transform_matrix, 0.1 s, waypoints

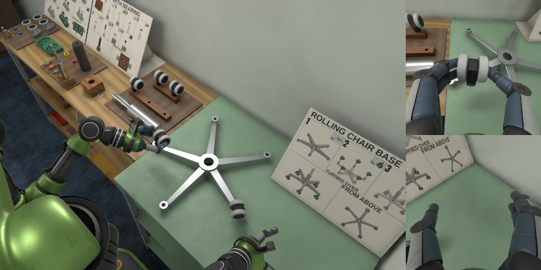R 450 -435 144, 64 -51 -57, -62 -79 0, 126, tips 0 -75 146, 12 74 147, -12 74 147. L 499 112 140, 81 -15 -56, -17 -99 1, 43, tips 0 29 144, 12 -31 146, -12 -31 146. Base. Camera 107 -479 1033, 45 43 -78, 68 -73 -1
right matrix: 0.452 -0.617 0.644 0.450 -0.351 -0.787 -0.508 -0.435 0.820 0.004 -0.573 0.144; gripper: 0.126; thumb: 0.000 -0.075 0.146; index: 0.012 0.074 0.147; middle: -0.012 0.074 0.147
left matrix: 0.557 -0.171 0.813 0.499 -0.087 -0.985 -0.148 0.112 0.826 0.011 -0.563 0.140; gripper: 0.043; thumb: 0.000 0.029 0.144; index: 0.012 -0.031 0.146; middle: -0.012 -0.031 0.146
base: 0.000 0.000 0.000

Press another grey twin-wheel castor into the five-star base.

right matrix: 0.450 -0.617 0.646 0.450 -0.352 -0.787 -0.507 -0.434 0.821 0.001 -0.571 0.145
left matrix: 0.557 -0.175 0.812 0.449 -0.084 -0.984 -0.154 0.035 0.826 0.017 -0.563 0.137; gripper: 0.029; thumb: 0.000 0.003 0.135; index: 0.012 -0.008 0.139; middle: -0.012 -0.008 0.140
